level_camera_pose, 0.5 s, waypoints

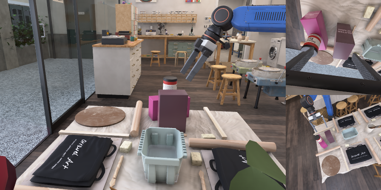R 197 206 942, -50 86 0, 0 0 -100, 128. Camera 455, 0 31 95, 100 -1 0
R549552486450586500500500400128

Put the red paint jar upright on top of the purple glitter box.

R545552509450586500500500400128
